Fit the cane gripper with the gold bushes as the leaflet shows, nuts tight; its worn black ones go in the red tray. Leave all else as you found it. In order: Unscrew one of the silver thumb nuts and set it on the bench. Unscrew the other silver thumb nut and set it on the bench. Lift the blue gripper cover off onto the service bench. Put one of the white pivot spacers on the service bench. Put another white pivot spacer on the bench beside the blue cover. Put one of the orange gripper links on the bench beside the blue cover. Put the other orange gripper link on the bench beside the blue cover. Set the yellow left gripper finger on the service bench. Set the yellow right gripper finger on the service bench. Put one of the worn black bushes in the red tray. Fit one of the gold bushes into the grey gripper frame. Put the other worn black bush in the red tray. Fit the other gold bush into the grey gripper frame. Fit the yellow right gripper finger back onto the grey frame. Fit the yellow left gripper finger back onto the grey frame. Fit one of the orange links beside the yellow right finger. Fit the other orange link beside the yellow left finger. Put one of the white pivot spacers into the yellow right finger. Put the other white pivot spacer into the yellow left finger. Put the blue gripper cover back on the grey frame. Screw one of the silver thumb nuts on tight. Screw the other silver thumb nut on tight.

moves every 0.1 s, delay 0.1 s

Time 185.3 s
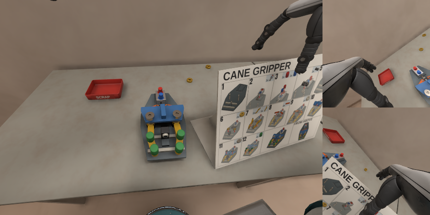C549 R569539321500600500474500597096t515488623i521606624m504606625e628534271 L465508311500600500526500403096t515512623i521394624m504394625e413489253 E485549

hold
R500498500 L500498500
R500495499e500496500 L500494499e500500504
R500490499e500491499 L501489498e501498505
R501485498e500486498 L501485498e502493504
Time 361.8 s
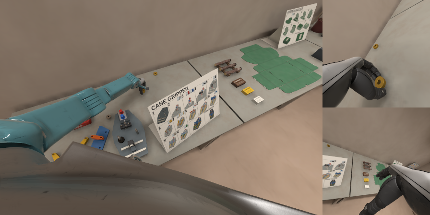C557 R612538301500600500526500597096t515488623i521606624m504606625e632537229 L466668391500600500489500401032t515479625i524431625m506432626e436590307 E515557

Lt500494500i500505500m500503500
Lt500497499i500501500m500502499
Lt500491498i499503499m500504498
Lt501485496i499505498m500507497
Lt501481496i499507498m499508497
L500496500i499507498
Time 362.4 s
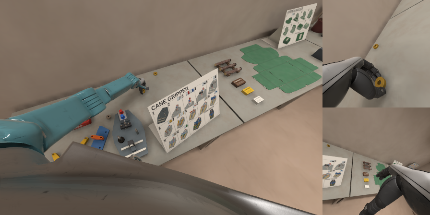C557 R612538301500600500526500597096t515488623i521606624m504606625e632537229 L466668391500600500490500401027t515476625i524434625m507435625e436590307 E515557

L500485500t501482496i499508498m499508497
L503475495500504500500
L508470484500511500500t501484496
L514471472500519500500e460496492
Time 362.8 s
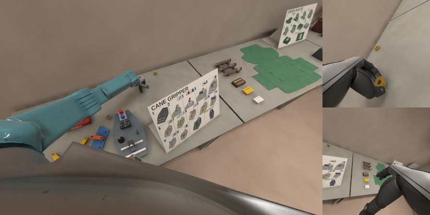C557 R612538301500600500526500597096t515488623i521606624m504606625e632537229 L466663390500600500488500401025t515475625i524434625m506436625e430590306 E515557

L519475462500527500500e460493492
L523478456499531500500e465491492
L524479454499532500500e471490494
L524479455499532500500e477488497
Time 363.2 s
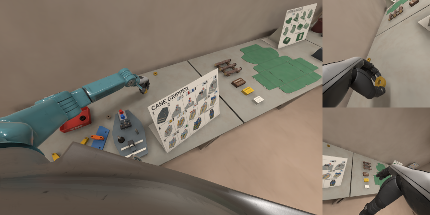C557 R612538301500600500526500597096t515488623i521606624m504606625e632537229 L474652376499600501454501411025t515475625i524434625m506436625e415588302 E515557

L523480456499531499500e482487500
L522480458499530499500
L521480459499529500500
L519482464499526500500
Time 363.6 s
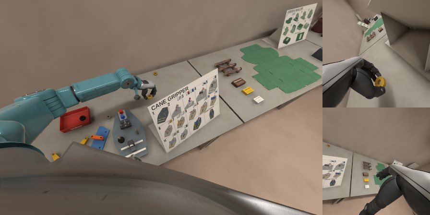C557 R612538301500600500526500597096t515488623i521606624m504606625e632537229 L483644358500600501420501439025t515475625i524434625m506436625e406583301 E515557

L516485471499521500500
L512490479499515500500
L507494488499509500500
L504497494499505499500
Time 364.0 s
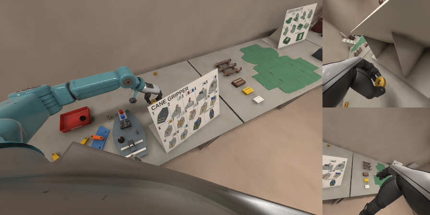C557 R612538301500600500526500597096t515488623i521606624m504606625e632537229 L489638346499600501407500464025t515475625i524434625m506436625e405580303 E515557

hold
hold
hold
B500500504
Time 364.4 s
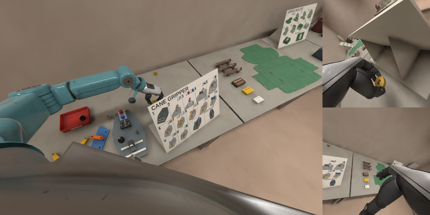C557 R612538301500600500526500597096t515488623i521606624m504606625e632537229 L491637343500600500404500471025t515475625i524434625m506436625e405580303 E515557

B499501514
B499501529
B499501544
L499500500i498509497 B498502556
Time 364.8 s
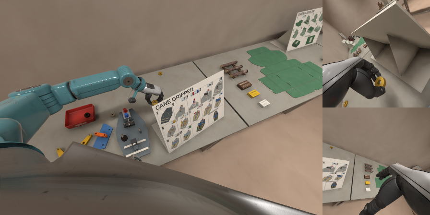C557 R612538301500600500526500597096t515488623i521606624m504606625e632537227 L491637343500600500404500470025t515475625i524434625m506436625e407580305 E515557

B497502564
B497502568
B497502569
B497502567
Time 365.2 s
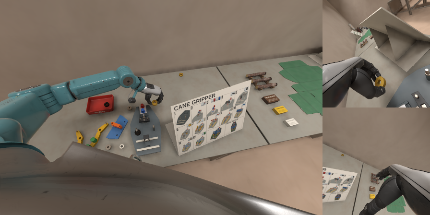C557 R612538301500600499526501597096t515488623i521606624m504606625e633537226 L491637343500600500404500470025t515475625i524434625m506436625e408580306 E515557

B498502562
B498502553
B499501540
B499500526
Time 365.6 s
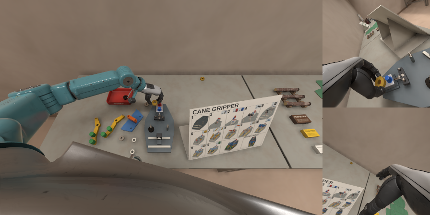C557 R612538301500600499526501597096t515488623i521606624m504606625e633537227 L491637343500600500404500470025t515475625i524434625m506436625e407580304 E515557

B500500511
L501500500500500501500
L500500500
hold
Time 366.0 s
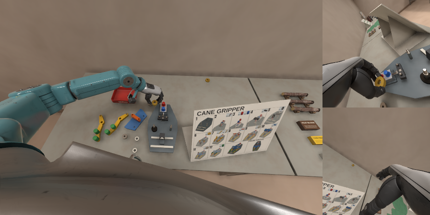C557 R612538301500600500526500597096t515488623i521606624m504606625e632537229 L491637343500600500404500470025t515475625i524434625m506436625e405580303 E515557

hold
L505499493
L511499485
L519499474
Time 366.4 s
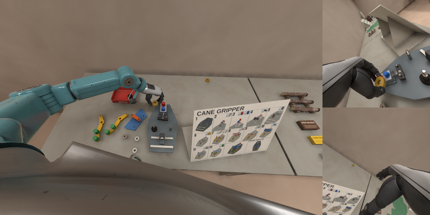C557 R612538301500600500526500597096t515488623i521606624m504606625e632537229 L491637342500600500404500470025t515475625i524434625m506436625e406580303 E515557

L524498466
L527497462
L527498461
L526503463
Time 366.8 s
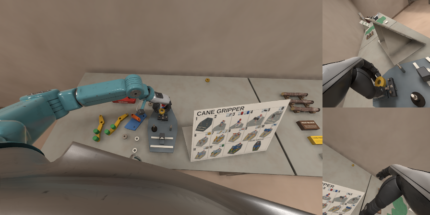C557 R612538301500600500526500597096t515488623i521606624m504606625e632537229 L502636327500600500404500470025t515475625i524434625m506436625e409584302 E515557

L523507467
L518508475
L512508482
L507506489500500499500
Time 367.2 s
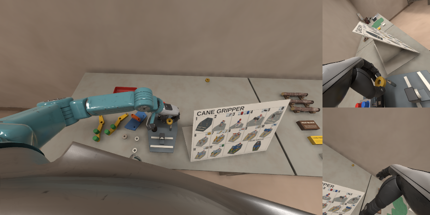C557 R612538301500600500526500597096t515488623i521606624m504606625e632537229 L511639315499600500405500470025t515475625i524434625m506436625e415591300 E515557

L504504494
L502501497
L501500499
hold
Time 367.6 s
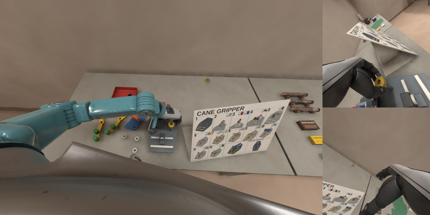C557 R612538301500600500526500597096t515488623i521606624m504606625e632537229 L512640312500600500405500470025t515475625i524434625m506436625e417593298 E515557

hold
L501503501t500483496m501507498
L501506502
L501508502
L500509501
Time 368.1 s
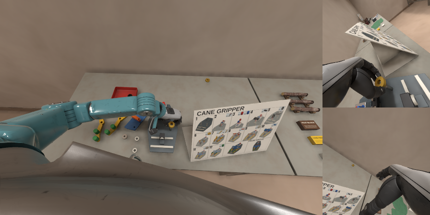C557 R612538301500600500526500597096t515488623i521606624m504606625e632537229 L513641313500600500405500470025t514475625i524434625m507435626e417593298 E515557

L500513500
L500517500
L500518500
L500518500
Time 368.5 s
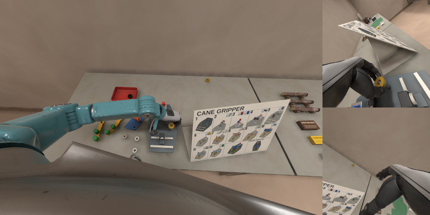C557 R612538301500600500526500597096t515488623i521606624m504606625e632537229 L513647313500600500404500470025t514475625i524434625m507435626e418595297 E515557

L500520500
L500522500
L500517500t503483495
L500511500
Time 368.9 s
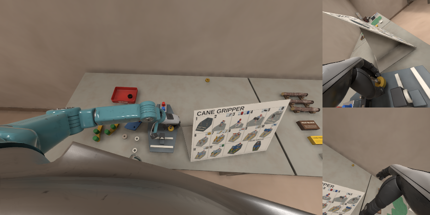C557 R612538301500600500526500597096t515488623i521606624m504606625e632537229 L513655313500600500404500470025t514475625i524434625m507435626e419597294 E515557

L500505500
hold
hold
Lt501487497i499507499m500506498
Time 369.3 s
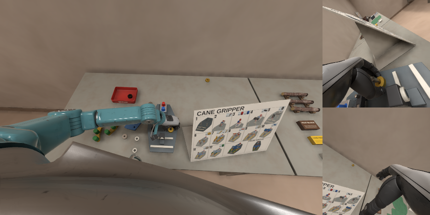C557 R612538301500600500526500597096t515488623i521606624m504606625e632537229 L513658313500600500405500470025t515475624i524434625m507436626e419598294 E515557

Lt500496499i500502499m500502499
L500500500500499500500t500501500i500499500m500499500
L500498500t500501500m500499500
L500491500t500501500i500498500m500498500
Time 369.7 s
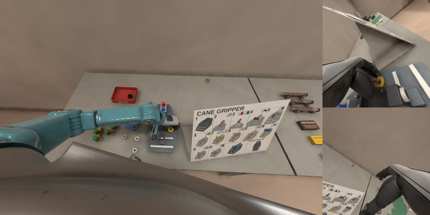C557 R612538301500600500526500597096t515488623i521606624m504606625e632537229 L513658313500600500405500470028t514477624i524433625m507434626e419598293 E515557

L500482500500501500500t500502500i500498500m500498500
L500469500t500505500i500494500m500493500
L499460501t501506500i500493500m500490500
L498461501t501504500e496486513
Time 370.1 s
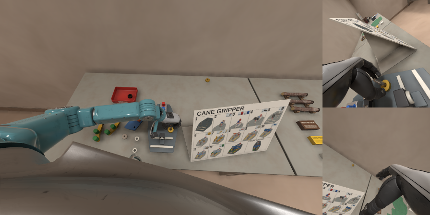C557 R612538301500600500526500597096t515488623i521606624m504606625e632537229 L513648313501600500405501470036t514480624i524429625m507429626e418596295 E515557

L495470500i500497500
L484483500
L472493501
L462498501
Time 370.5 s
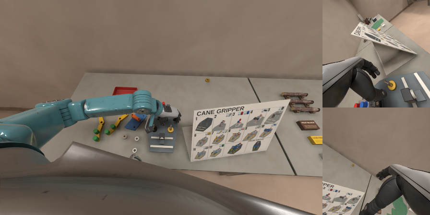C557 R612538301500600500526500597096t515488623i521606624m504606625e632537229 L508638313500600500405500470044t515483624i524424625m507423626e414591299 E515557

L459500501
L466503500
L477504500
L486504501
